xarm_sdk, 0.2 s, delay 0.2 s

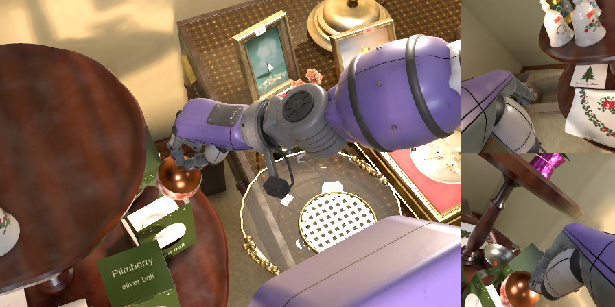R 596 -416 209, 37 2 -93, 93 4 38, 0, tips 15 42 123, 16 54 125, 6 44 65, -10 42 58. L 581 -14 330, 0 0 -100, -100 0 0, 96, tips 15 12 123, 21 -106 124, 4 -106 125, -13 -107 122. Camera 249 84 1048, 29 -51 -81, -90 -43 -5
right.set_servo_cartesian([596.2, -416.3, 208.6, 158.0, -0.1, 92.8])
right.set_gripper_position(0)
right.move_thumb(15.3, 42.3, 123.4)
right.move_index(16.5, 54.4, 125.0)
right.move_middle(6.4, 44.5, 65.0)
right.move_ring(-9.7, 41.6, 57.9)
left.set_servo_cartesian([581.4, -14.1, 329.7, 180.0, 0.0, -90.0])
left.set_gripper_position(850)
left.move_thumb(15.1, 12.0, 123.1)
left.move_index(21.1, -105.7, 124.2)
left.move_middle(4.0, -106.3, 125.3)
left.move_ring(-12.5, -106.8, 121.6)

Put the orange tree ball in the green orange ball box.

right.set_servo_cartesian([631.6, -398.3, 186.8, 159.2, 0.2, 93.3])
right.move_thumb(16.1, 46.1, 122.3)
right.move_index(17.0, 49.6, 123.5)
right.move_middle(6.4, 44.4, 64.8)
right.move_ring(-9.7, 40.9, 58.5)
left.set_servo_cartesian([581.6, -14.3, 329.7, 180.0, 0.0, -90.0])
